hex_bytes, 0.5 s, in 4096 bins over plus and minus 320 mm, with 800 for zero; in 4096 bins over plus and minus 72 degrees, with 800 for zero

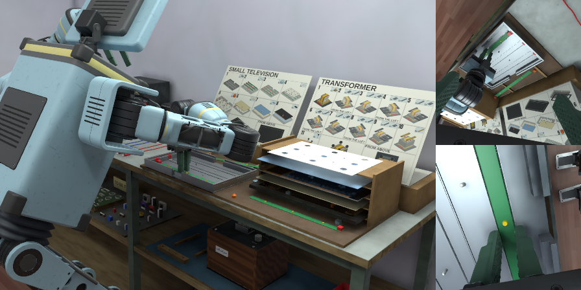R -106 522 1513, 0 100 0, -70 1 -71, 17. L -349 180 1679, 44 88 -19, 24 9 97, 110. Base. Camera 1353, 1 28 96, 100 -3 0

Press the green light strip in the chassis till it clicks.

801800817800800800FFF800800800800800800000800800800
